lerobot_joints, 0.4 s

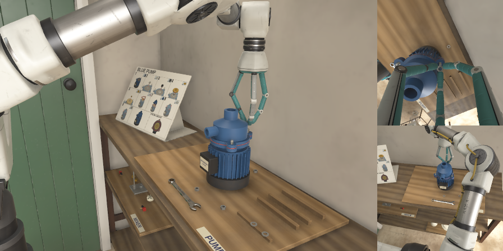R joints 121 13 -116 71 121 -81 108, 694 -48 198, 0 0 -100, 54 -84 0, 12, tips 0 -12 200, 11 7 200, -10 6 200. Torso joints 302. Camera 176 -742 460, 40 86 -31, 91 -42 1
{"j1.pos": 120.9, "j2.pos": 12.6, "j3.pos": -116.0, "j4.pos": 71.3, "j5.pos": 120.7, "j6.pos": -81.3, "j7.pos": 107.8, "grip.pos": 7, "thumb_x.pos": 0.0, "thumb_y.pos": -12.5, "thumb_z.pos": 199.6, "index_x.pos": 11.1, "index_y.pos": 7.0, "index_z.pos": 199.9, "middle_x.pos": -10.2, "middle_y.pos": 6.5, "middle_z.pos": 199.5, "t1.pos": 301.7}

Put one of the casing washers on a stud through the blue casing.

{"j1.pos": 120.3, "j2.pos": 12.7, "j3.pos": -116.2, "j4.pos": 71.8, "j5.pos": 120.2, "j6.pos": -80.5, "j7.pos": 108.1, "grip.pos": 0, "thumb_x.pos": 0.0, "thumb_y.pos": -9.8, "thumb_z.pos": 198.8, "index_x.pos": 7.7, "index_y.pos": 5.3, "index_z.pos": 198.9, "middle_x.pos": -7.1, "middle_y.pos": 3.4, "middle_z.pos": 197.9, "t1.pos": 301.7}
